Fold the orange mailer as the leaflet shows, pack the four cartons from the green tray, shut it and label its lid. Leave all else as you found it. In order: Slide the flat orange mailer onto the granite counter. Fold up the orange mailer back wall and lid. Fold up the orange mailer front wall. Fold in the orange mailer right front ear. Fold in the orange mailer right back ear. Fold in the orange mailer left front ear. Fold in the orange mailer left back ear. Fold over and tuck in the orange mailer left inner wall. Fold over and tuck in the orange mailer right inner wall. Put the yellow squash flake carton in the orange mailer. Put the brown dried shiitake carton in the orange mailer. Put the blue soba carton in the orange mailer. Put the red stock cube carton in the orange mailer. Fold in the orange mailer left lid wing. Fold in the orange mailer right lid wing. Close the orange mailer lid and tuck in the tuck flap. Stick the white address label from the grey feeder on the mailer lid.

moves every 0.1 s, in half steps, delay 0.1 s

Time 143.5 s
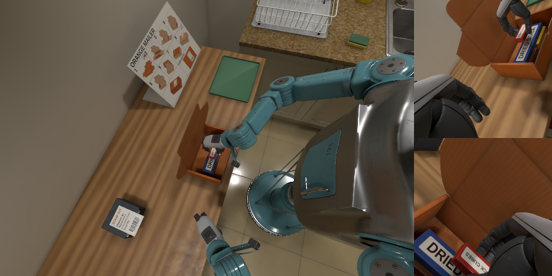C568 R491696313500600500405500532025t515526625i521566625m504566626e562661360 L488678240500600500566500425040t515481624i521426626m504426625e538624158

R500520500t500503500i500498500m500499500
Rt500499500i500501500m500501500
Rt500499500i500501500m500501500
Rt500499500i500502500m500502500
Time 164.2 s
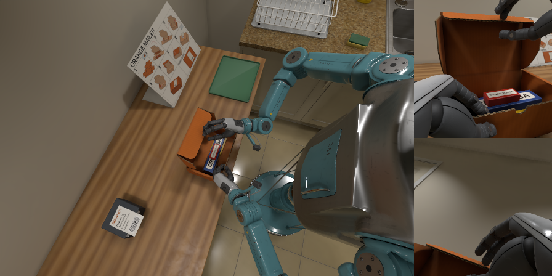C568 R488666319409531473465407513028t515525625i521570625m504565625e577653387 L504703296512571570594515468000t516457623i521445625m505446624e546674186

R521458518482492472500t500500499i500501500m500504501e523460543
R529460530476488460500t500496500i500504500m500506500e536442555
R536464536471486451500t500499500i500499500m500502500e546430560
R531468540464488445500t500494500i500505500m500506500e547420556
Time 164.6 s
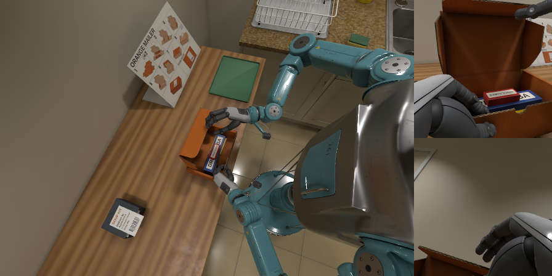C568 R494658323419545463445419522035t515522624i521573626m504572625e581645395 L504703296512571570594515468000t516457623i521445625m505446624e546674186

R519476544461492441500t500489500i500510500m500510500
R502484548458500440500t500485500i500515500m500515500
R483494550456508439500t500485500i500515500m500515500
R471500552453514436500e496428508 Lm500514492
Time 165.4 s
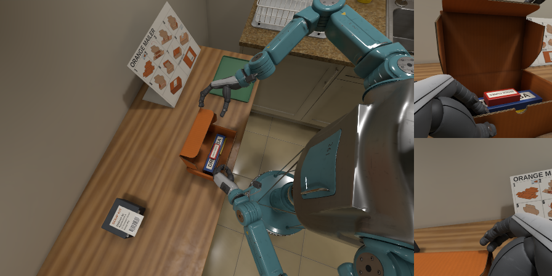C568 R491654342463560430416510553075t515502625i521592626m504592625e588614406 L504703296512571570594515468000t517457623i521445625m507446624e546674186

R471504544464516449500e475486488
R470506542463516447500e470514487 Lt493477488m500514492
R477508531468512456500
R485502518478506472500
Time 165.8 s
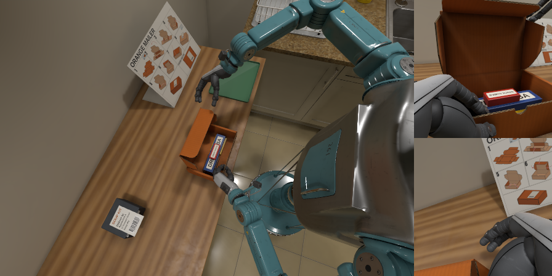C568 R485655351475552418433552553075t515502625i521592626m504592625e583610403 L504703296512571570594515468000t516457623i521445625m505446624e546674186

R492502509489504485500
hold
hold
R499502496500500500500t500499500
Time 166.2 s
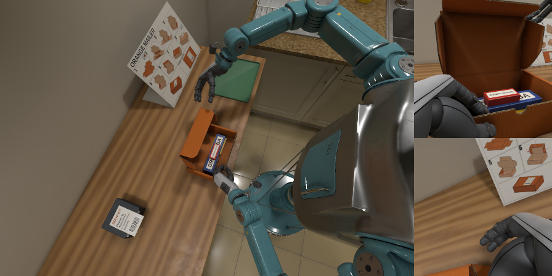C568 R484655352478547415440562550075t515502625i521592626m504592625e580611402 L504703296512571570594515468000t516457623i521445625m506446624e546674186

R493514475499500496500t500502500i500499500m500499500
R485526450497500492500t500507500i500496500m500497499
R487530443499500496500t500503500i500497500m500497500
R495526453501500504500t500506500i500496500m500497500
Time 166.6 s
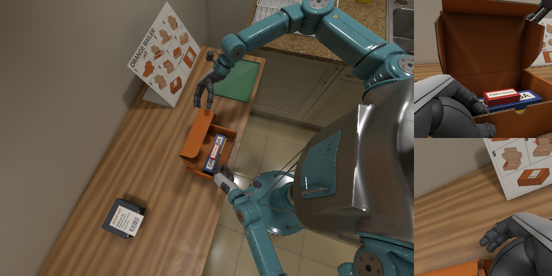C568 R482658346480547414442565549070t515505625i521589626m504590625e576612400 L504703296512571570594515468000t516457623i521445625m506446624e546674186

R505520465504500511500t500501500i500499500
R509516471506502517500t500503500i500496500m500495500e503490501
R514512480508502523500t500503500i500496500m500495500e513490508
R519510487511500526500i500496500m500495500
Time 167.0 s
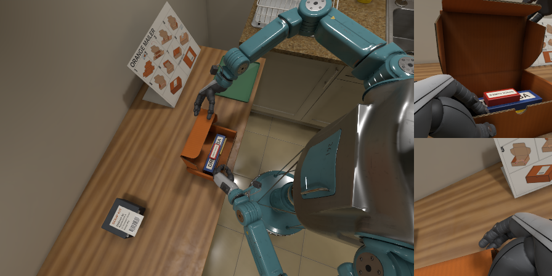C568 R483662339474548416437557552063t515508625i521586626m504586625e575612399 L504703296513571570594515468000t516457623i521445625m506446624e546674186

R522508490512498528500t500503500i500496500m500501500
R522508490510500530500t500504500i500496500
R520508491510500530500i500495500
R518510492510500528500t499504500i500495500
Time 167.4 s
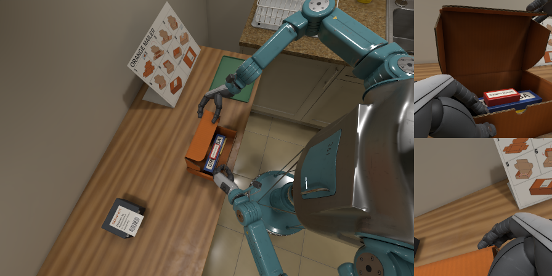C568 R487664337465548420426539555057t516511625i521581626m504586625e580614402 L504703296513571570594515468000t516457623i521445625m506446624e546674186

R517510494512500528500t499504500i500495500
R517510494512500528500t499504500i500496500
R515510495510500528500t499504500
R515512495510500528500t499504500i500499500
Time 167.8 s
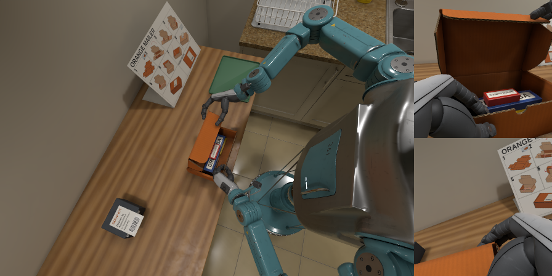C568 R491666335456546423420519557051t517515625i521576626m504586625e585625404 L504703296513571570594515468000t516457623i521445625m506446624e546674186

R517514494512500528500t498504500
R517514494512500530500t498504499i500496499m500498500
R517516494510502528500t499513497i500489498m500495499
R517516494509502527500t500522494i499482496m500492499e535566486
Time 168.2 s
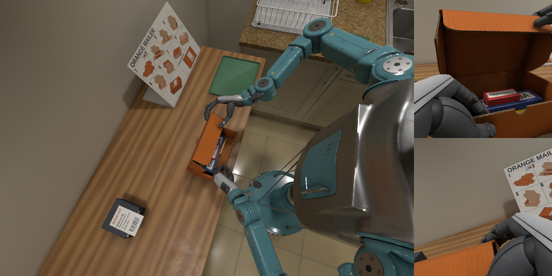C568 R494668334447542426418498558047t517519625i521576625m504585625e591637403 L504703296513571570594515468000t516457623i521445625m506446624e546674186

R517516494510500524500t501522494i499482496m500492499e538568483
R517518494510500524500t501518495i499482496m500492499e540566480
R517518494510500522500t500511497i500484496m500493499e537556479
R513516495506500517500t499504500i500490498m500496500e531546481
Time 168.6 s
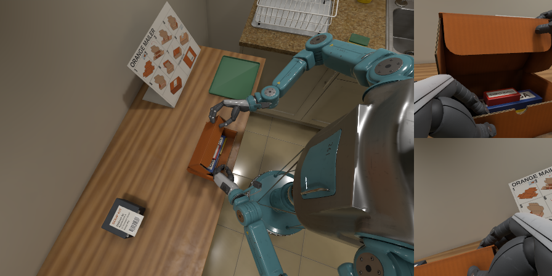C568 R498670333440536429420480557020t518536621i520565624m504575624e599650400 L504703296513571570594515468000t516457623i521445625m506446624e546674186

R509514497503502509500t498499501i500493499m500499501
R504512499t498495502i500495499m500502501
Rt498494502i500497500
Rt498497501i500496499m500500501
